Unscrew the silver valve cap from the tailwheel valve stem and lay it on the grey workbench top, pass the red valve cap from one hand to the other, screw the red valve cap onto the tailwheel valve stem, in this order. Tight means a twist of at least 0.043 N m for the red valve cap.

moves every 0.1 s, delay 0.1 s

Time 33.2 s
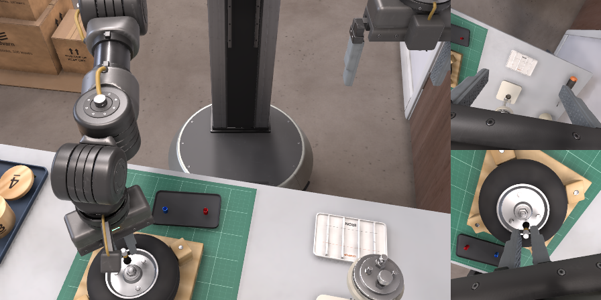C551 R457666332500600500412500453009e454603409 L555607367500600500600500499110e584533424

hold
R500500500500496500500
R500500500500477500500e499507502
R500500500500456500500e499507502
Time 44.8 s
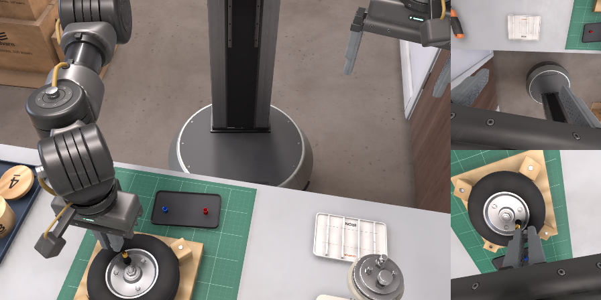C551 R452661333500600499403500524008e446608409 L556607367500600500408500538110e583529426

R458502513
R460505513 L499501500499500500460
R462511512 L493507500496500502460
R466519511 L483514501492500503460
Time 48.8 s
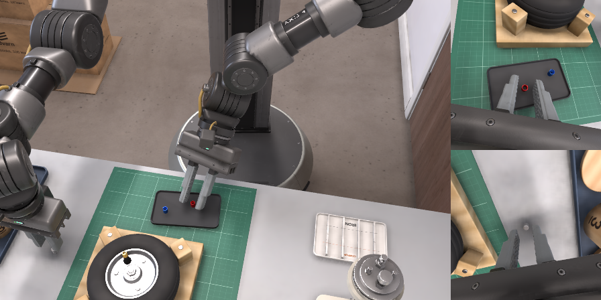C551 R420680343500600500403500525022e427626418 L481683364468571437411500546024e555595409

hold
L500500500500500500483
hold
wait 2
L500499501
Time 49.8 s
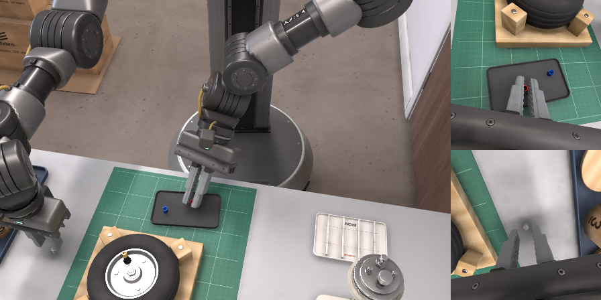C551 R420680343500600500403500525022e427626418 L481683364467570437411500546008e556595409

hold
hold
L499490500500501508500
R500498500500501499500 L498480500500501516500
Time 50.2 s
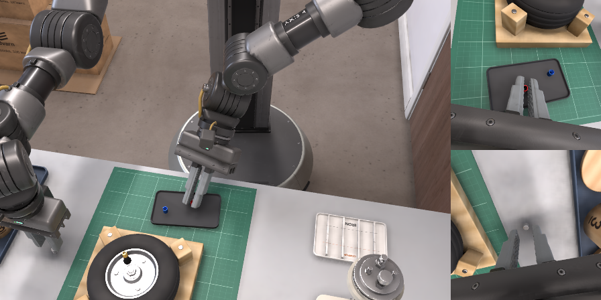C551 R420680343500600500403500525022e427626418 L481683365467571437411500546008e555595409

R502489499502504493500 L498474500500501521500
R504478498505507487500 L497474501500502521500
R505470497506509484500 L497474500500502521500
R507467497506509483500 L496474500501502521500e528502499
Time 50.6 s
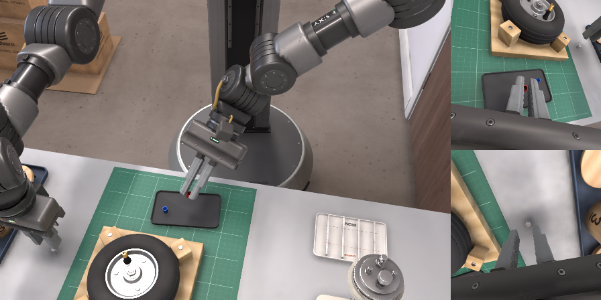C551 R420676343509600502405508530022e425621416 L480674365450560438415478547008e568594407

R512466498506509483500 L497474498501501522500
R517467499507509483500 L498474497500501522500
R523470500507509483500 L500475494500501521500
R527472500506509483500 L500475492500502521500
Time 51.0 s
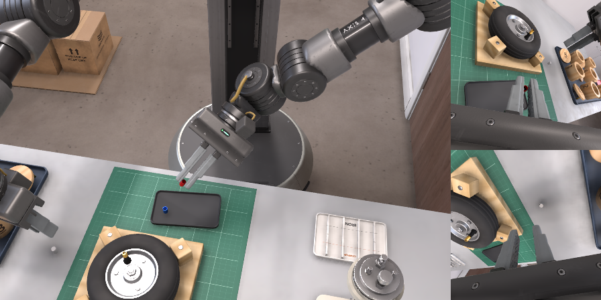C551 R425663342533594508414527543022e421605412 L478663364434544439426454548008e579596406

R529475501506509483500e500493499 L500476489500502521500
R530476501506510483500e507508499 L500478487499502521500
R531478502507510483500 L501479484499501522500
R531478502507510483500 L503481483500501522500
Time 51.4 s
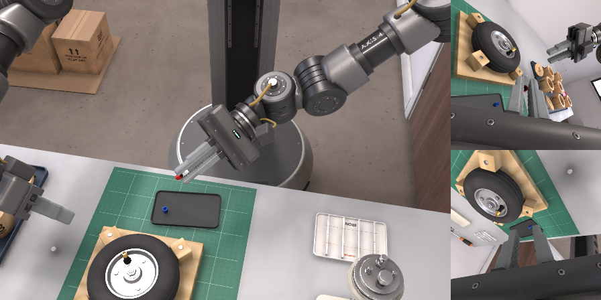C551 R438651342558581510431543558022e423603411 L478652359422520441446432550008e587606408

R531476502506509482500e507509500 L503481483500501521500
R530477502506509482500e502507502 L502481483500502521500
R529477502507509483500e497503500 L502481484500502521500
R530476501507509483500e498504501 L502481483500501521500
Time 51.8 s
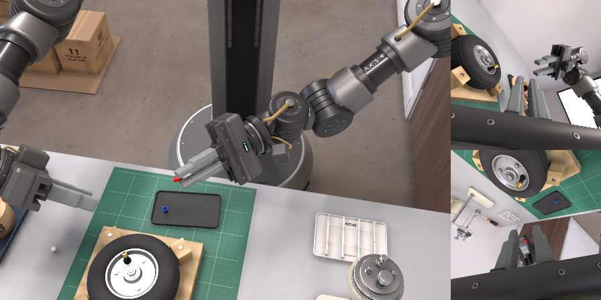C551 R449643342575566507449551569022e425605411 L479645353418499443466420550008e587614410

R530476500506509482500 L503481483500501521500
R531478500506509482500 L504482483500501521500
R532482500507510482500e509515502 L505482483500501521500
R532487499507510482500e514518502 L505482483500501521500
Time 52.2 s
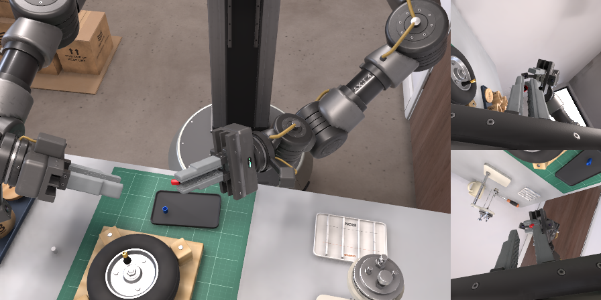C551 R461633342589545502471554579022e425608412 L480638346421476444492414550008e581625414

R528494498506509483500 L504483485501501521500
R521498497506508484500 L504486488501500519500
R511500499504505489500 L503492493500500512500
hold
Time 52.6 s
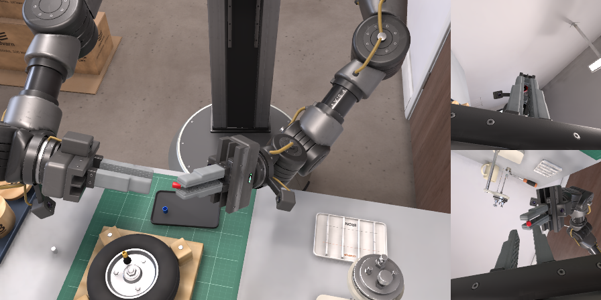C551 R473629341597523492495551586022e429615413 L482631339430454445518414549008e567635419

hold
L500499500
hold
hold
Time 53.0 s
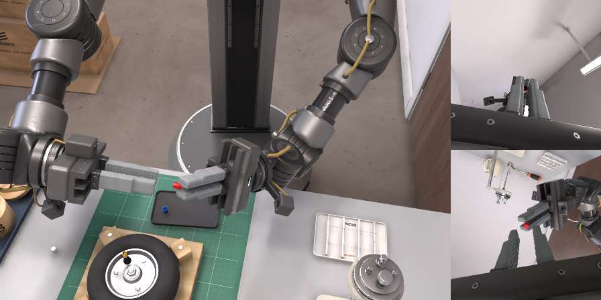C551 R474629341598519491498550587022e430616413 L483630339432451445521415549008e564637421

R505501499500500500495
R510502499
R514502499
R513502499500501500500
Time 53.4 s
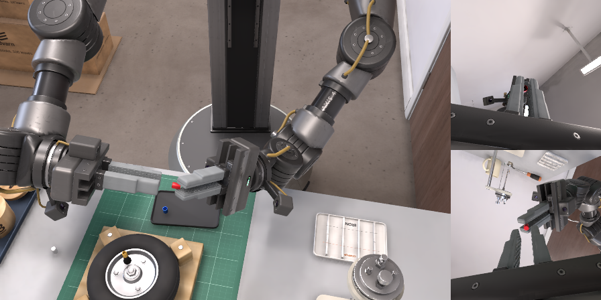C551 R475630341598519491498550587017e431616413 L482630338432451445521415549008e564636421

R511502500
R508502500
hold
R502500500
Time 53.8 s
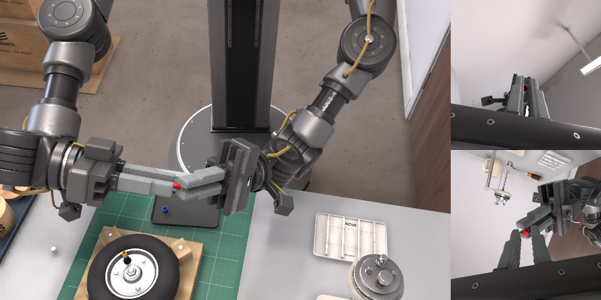C551 R480631340598519490499550587017e434617413 L482630338432451445521415549008e564636421

hold
R500500500500500500483
hold
hold
hold
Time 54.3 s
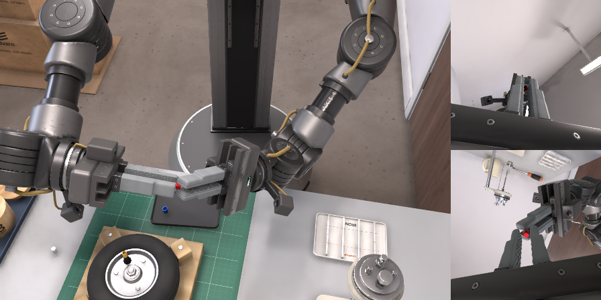C551 R480631340598519490499550587009e435617413 L482630338432451445521415549008e564636421

hold
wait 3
L500500500500500500516
hold
hold
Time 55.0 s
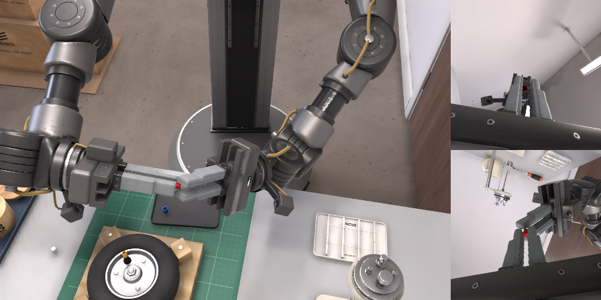C551 R480631340598519490499550587008e435617413 L482630338432451445521415549019e564636421

hold
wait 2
L506500501
L516502501
R499502500499498504500 L526503503
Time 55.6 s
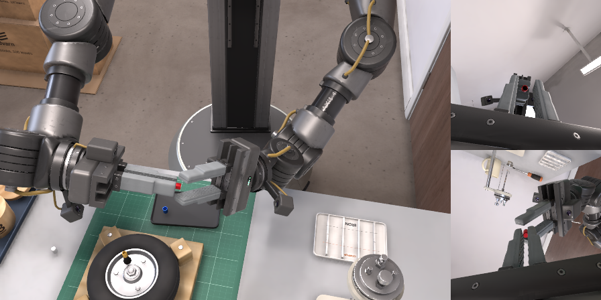C551 R480631340598519490499550587008e435617413 L483630339432451445521415549024e565636421

R495508498497496512500 L532503508e535497496
R492512497496494517500 L534501512
R490514497496493519500 L533500515
R489514496496493520500 L530499515
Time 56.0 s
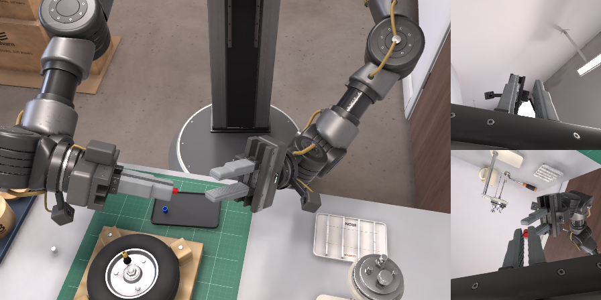C551 R478634340595532494488551585008e435614412 L495631341432452445521415549024e579635419

R488513496496494520500 L527499514
R488514496496494520500 L520499510
R488514495496494519500 L510500505
R488513495496494519500
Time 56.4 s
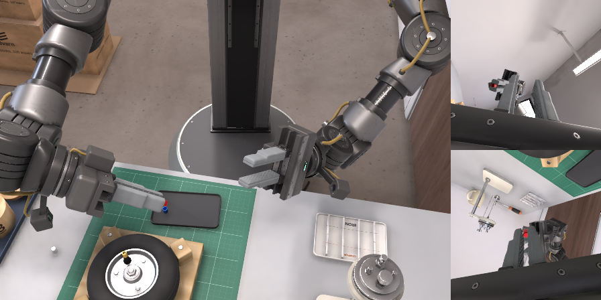C551 R474640338583556501466549580008e436608410 L506631346432452445521415549024e593634420

R487513495496493519500
R487513495495493520500
R487512495495494520500
R488512495496494520500
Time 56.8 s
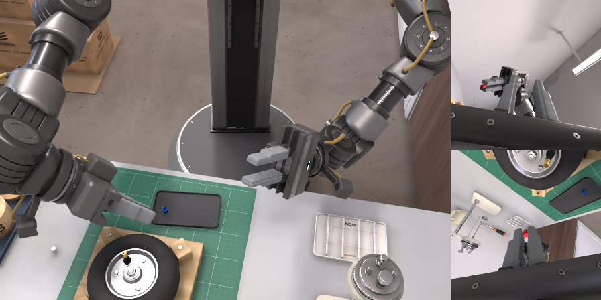C551 R468646336562579504444540572008e438602409 L506631347432452445521415549024e593634420

R488512495496493519500
R487513496496493519500
R487512495496493519500
R487512495496493520500
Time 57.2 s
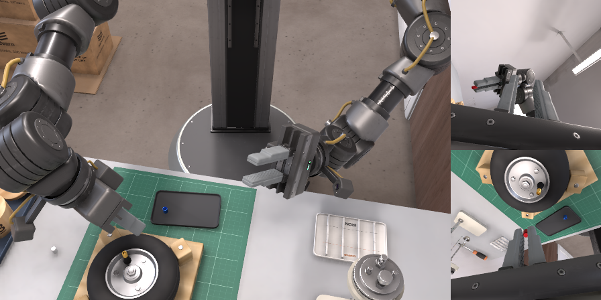C551 R464651334541591505430528565008e440599408 L507631347432451445521415549024e593634420

R488511495495493520500
R490513496495494519500
R491513496496494519500
R493514497497495515500
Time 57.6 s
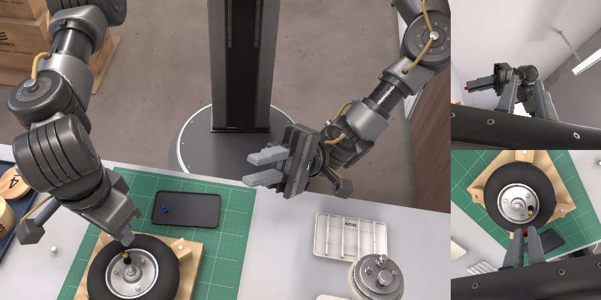C551 R459655333514599502418511556008e445599408 L507631347432451445521415549024e593634420

R496513498498497508500
R499513500
R499509500500500500500
R500506500
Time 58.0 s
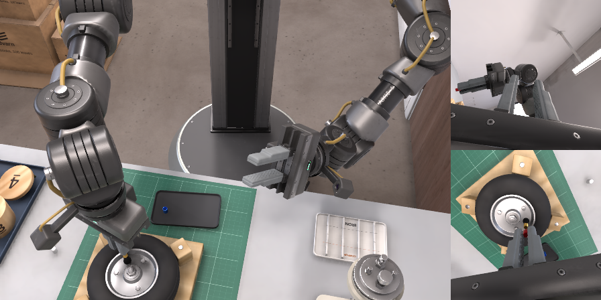C551 R457661332500600499415501552008e448602408 L507631347432451445521415549024e593634420

hold
hold
hold
hold
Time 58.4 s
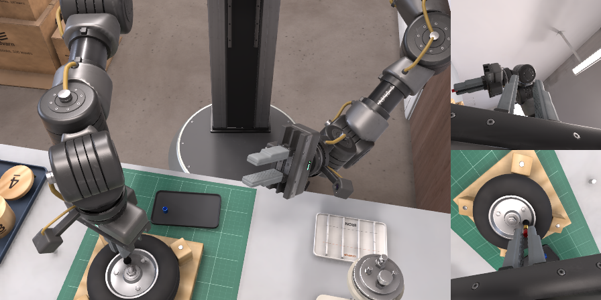C551 R457663332500600499415501552008e448601408 L507631347432451445521415549024e593634420

R500502500e501504501
R500504500e502507501
R500505501e501508501
Re501506500
R500502500
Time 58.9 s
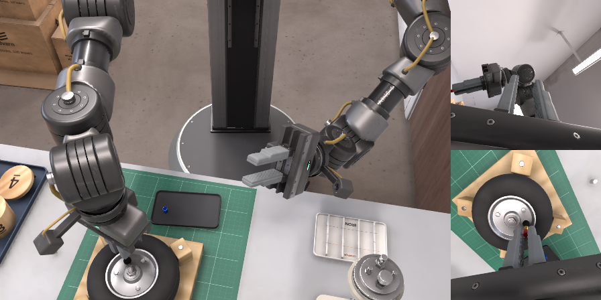C551 R457664332500600499415501552008e448604409 L507631347432451445521415549024e593634420

R500502500
R500502500
hold
hold
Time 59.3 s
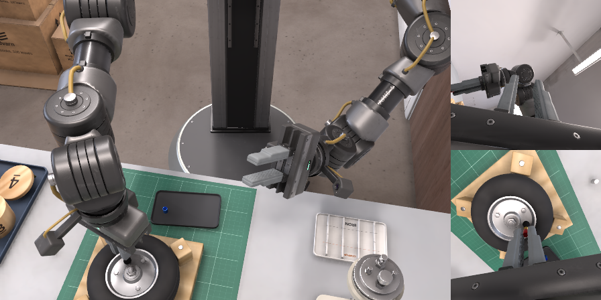C551 R457664332500600499415501552008e449603409 L507631347432451445521415549024e593634420

R500503500500508500500
R500503501500515500500
R500503501500519500500
R500503501501519500500
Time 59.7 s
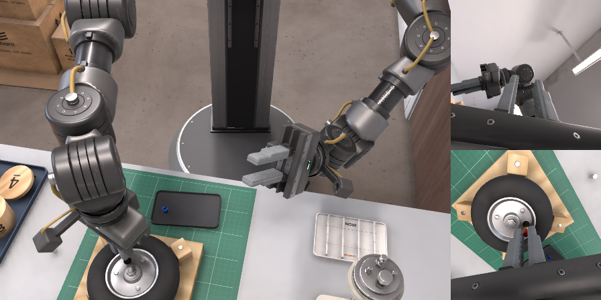C551 R457664332500600499422501563008e449606409 L507631347432451445521415549024e593634420

R500503501501519500500
R500502501500519500500
R500500501500512500500
R500498501
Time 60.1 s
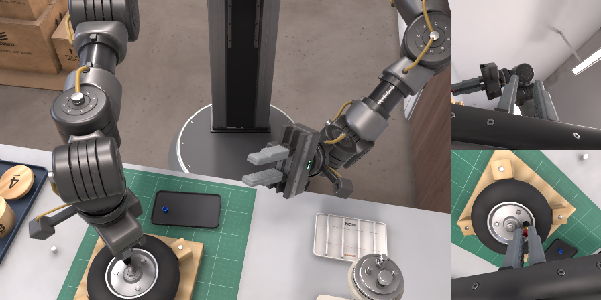C551 R457664332500600499439501579008e450607409 L507631347432451445521415549024e593634420

R500497501
hold
hold
R500498501500518500500
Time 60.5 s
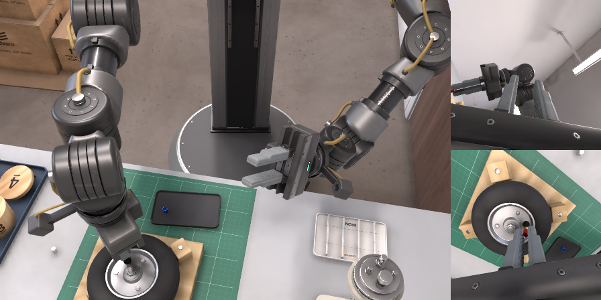C551 R457664332500600499442500582008e450608410 L506631346432452445521415549024e593634420

R500498501500535500500
R500498501500543500500
R500499501500542500500e511495500
R500499501500542500500
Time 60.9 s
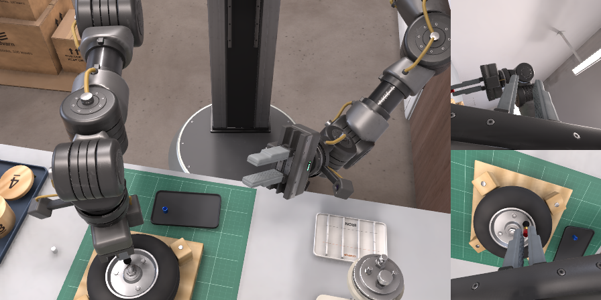C551 R457664332500600500478500597008e452609410 L507631346432451445521415549024e593634420

R500500501500542500500
R500500501500543500500e505488498
R500500501500543500500e503493499
R500500501500548500500e501496499
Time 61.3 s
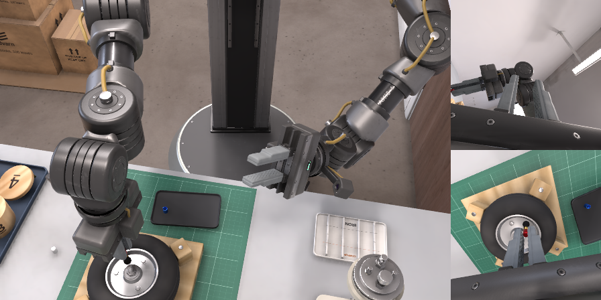C551 R457664332499600499544501590008e455604409 L507631347432451445521415549024e593634420

R500500501500552500500e500497499
R500500500500555500500e498499500
R500500500500557500500e498500500
R500500500500556500500e498499500
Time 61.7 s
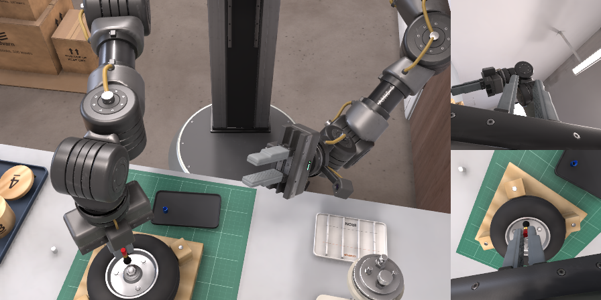C551 R457664332499600500593501536008e455604409 L507631347432451445521415549024e593634420

R500500500500556500500e499500501
R500500500500556500500e498500500
R500500500500557500500e498499500
R500501500500556500500e498501501
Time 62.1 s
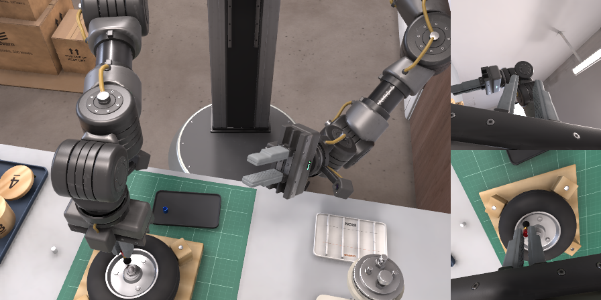C551 R457665332499600501595501467008e455603409 L507631347432451445521415549024e593634420

R500501500500557500500e499501501
R500501500500556500500e500501501
R500501500500556500500e500500501
R500501500500555500500e500501501
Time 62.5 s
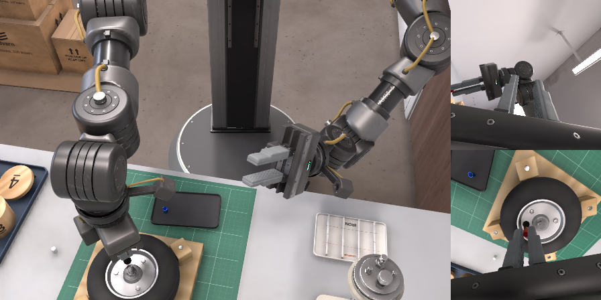C551 R457665332500600501542501409008e454603409 L507631347432451445521415549024e593634420

R500501500500555500500e500501501
R500501500500556500500e501500501
R499501500500556500500e501500501
R499501500500556500500e501500500
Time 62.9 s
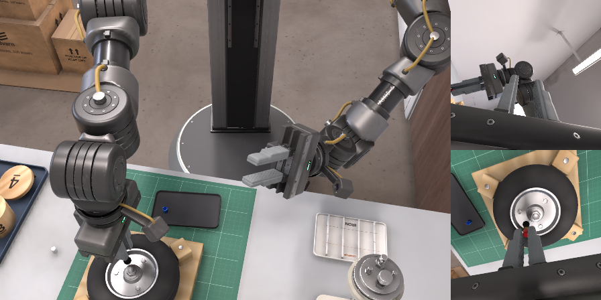C551 R457665332501600500465500406008e454603409 L507631347432451445521415549024e593634420

R499501500500553500500e501500500
R500501501500537500500
R500501501500519500510
R500501501500507500508
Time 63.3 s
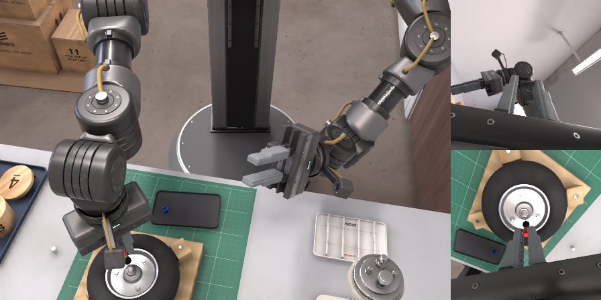C551 R457665332501600500413500450008e455603409 L507631347432451445521415549024e593634420

hold
hold
hold
hold
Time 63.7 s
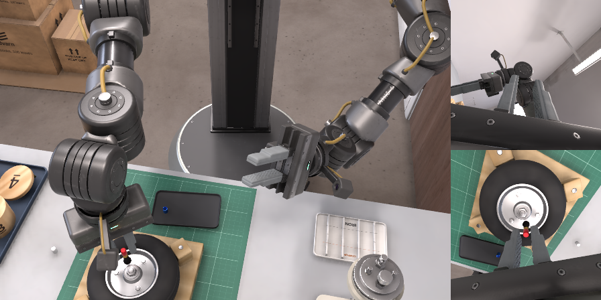C551 R457665332501600500410500456016e455604409 L506631347432451445521415549024e593634420

R500499500
R500499500500496500500
R500500500500477500500
R500500500500457500500e498500500
R499500500500446500500
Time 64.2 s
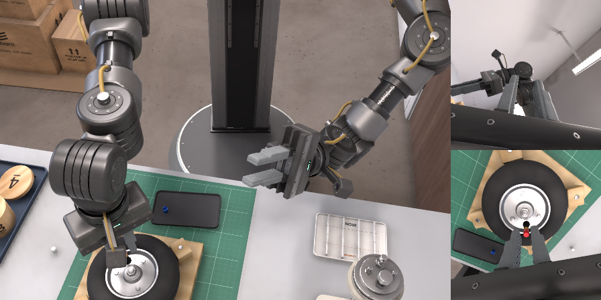C551 R457665332501600500421500438016e455604409 L507631347432451445521415549024e593634420

R500500500500443500500e498498499
R500501501500443500500e498501499
R501500500500443500500e499500501
R500500500500444500500e498501501
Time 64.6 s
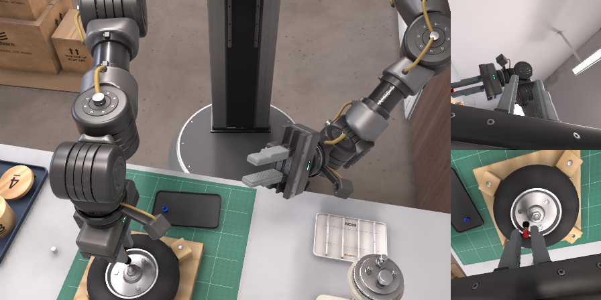C551 R457665332501600500490500401016e454604409 L507631347432451445521415549024e593634420

R499500500500443500500e499500501
R499500500500443500500e499501501
R500500500500443500500e500500501
R500500501500443500500e502499500
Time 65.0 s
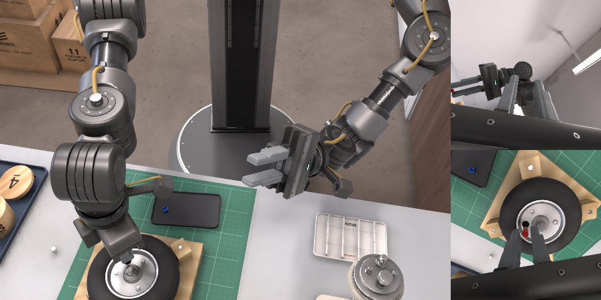C551 R457665332500600500565500424016e453605409 L506631347432451445521415549024e593634420

R500500500500443500500e501499501
R500500500500442500500e500502501
R500501500500443500500
R500500500500444500500
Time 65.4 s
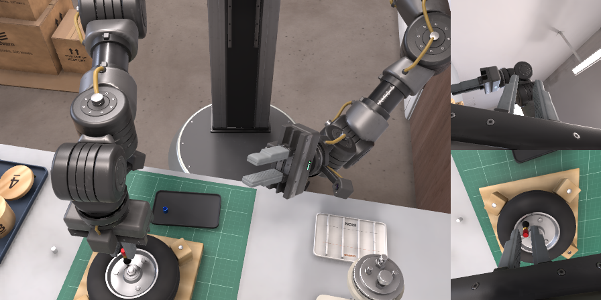C551 R457665332500600500600500505016e453606409 L507631347432451445521415549024e593634420

R499500501500443500500
R499500501500443500500
R500501501500443500500e494490497
R501500500500443500500e498491498
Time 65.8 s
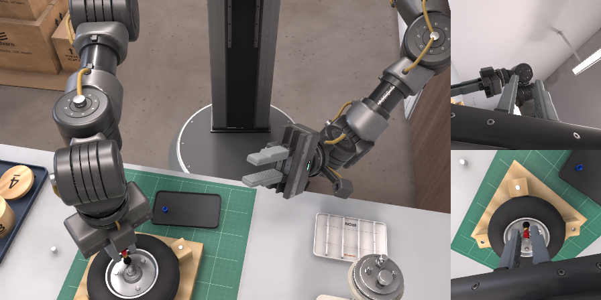C551 R457665332500600500573500569016e450606409 L506631347432451445521415549024e593634420

R501500500500443500500e500498500
R500499500500444500500e499500500
R500500500500443500500e500502500
R499500500500443500500e500500499
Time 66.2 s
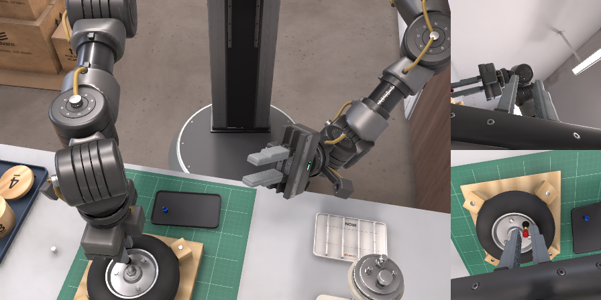C551 R457666332500600500490500600016e449604409 L506631347432451445521415549024e593634420

R500500500500443500500e501500499
R500500500500443500500e502501499
R500501500500443500500e502501499
R500500500500443500500e500496499
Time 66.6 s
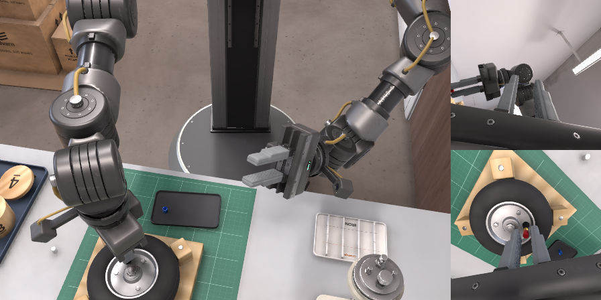C551 R457666332500600500428500569016e449604409 L507631347432451445521415549024e593634420

R500500500500447500500e500496499
R500500500500465500500
hold
hold
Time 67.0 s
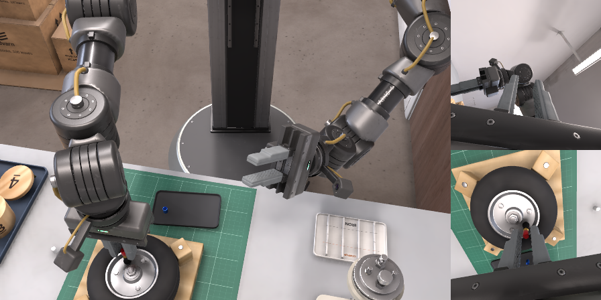C551 R457666332500600500401500516016e450603408 L506631347432451445521415549024e593634420

R500500501500500500484
hold
hold
R500500500
